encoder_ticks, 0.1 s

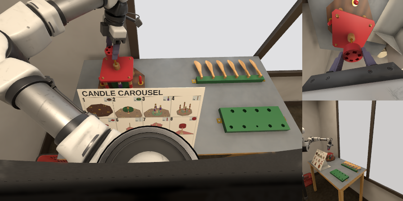R joints -60 106 90 100 82 104 24, 711 142 243, -14 29 -95, -89 -46 -1, 53. Torso joints 662. Base. Head -2 60. Camera 237 -3 657, 50 -2 -87, -3 -100 0
1365,3259,3075,3187,2977,3230,2321,53,662,0,0,2048,2026,2731

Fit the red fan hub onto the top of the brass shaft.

1367,3251,3084,3191,2985,3221,2316,43,662,0,0,2048,2026,2730
